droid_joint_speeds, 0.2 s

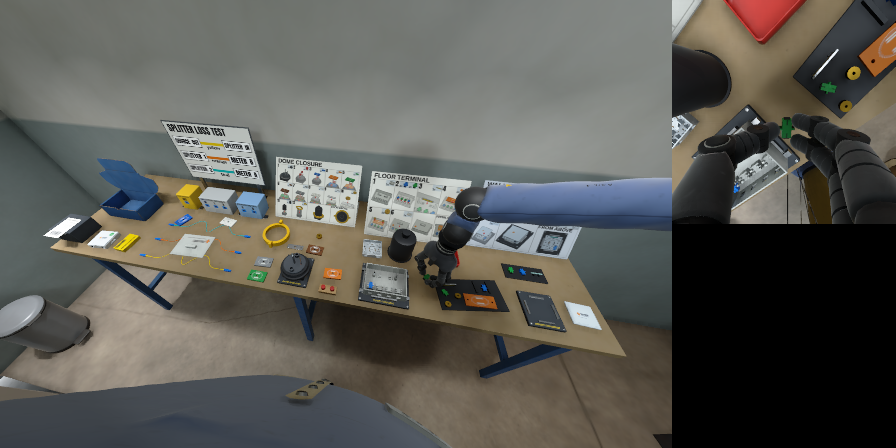R joints 94 37 -120 116 -61 -10 -67, 642 -165 99, 3 3 -100, -60 -80 -5, 14, tips 0 -17 176, 15 19 178, -15 20 178. Torso joints 881. Base. Camera 133 18 846, 64 22 -74, 32 -95 -1

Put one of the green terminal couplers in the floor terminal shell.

[-0.03, -0.17, 0.01, 0.07, 0.09, -0.02, -0.50, 0.93, 0.000, 0.000, 0.000, 0.000, 0.000, 0.000, 0.000, 0.000, 0.000, 0.013, 0.000, 0.000, 0.00]
